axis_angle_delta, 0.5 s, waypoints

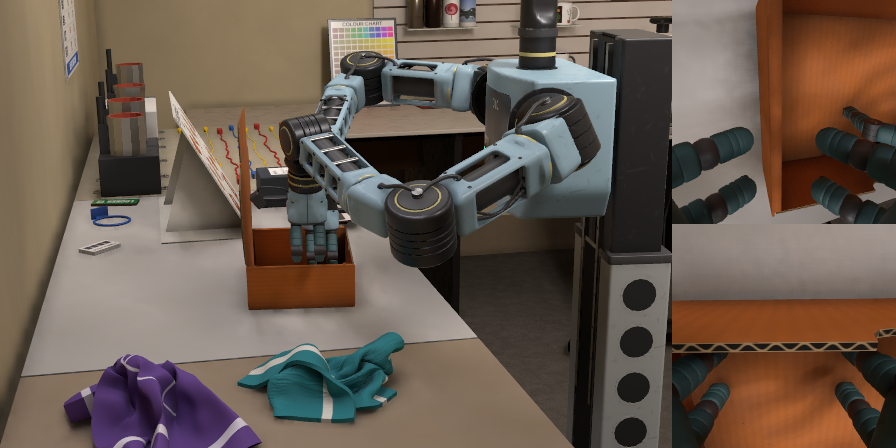R 415 -90 16, 0 0 -100, 0 100 0, 77, tips 18 -46 131, 19 47 131, -19 47 131, -19 -50 131. L 442 65 89, 0 -25 -97, 0 -97 25, 35, tips 19 26 110, 19 -25 110, -19 -26 110, -19 26 110. Base. Camera 458 1659 575, -4 -96 -26, -100 4 -2

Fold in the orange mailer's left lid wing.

right position: -0.1 -0.1 -1.0; rotation: -0.15 -0.07 0.99 0.1; gripper: 8.4; thumb: 0.0 -0.4 0.0; index: 0.0 0.3 0.0; middle: 0.0 0.2 0.0
left position: -2.4 6.1 1.8; rotation: -1.00 0.02 -0.03 20.7; gripper: 3.7; thumb: 0.0 0.0 0.1; index: 0.0 -0.1 0.1; middle: 0.0 -0.1 0.1; ring: 0.0 0.1 0.1
base: 0.0 0.0 0.0
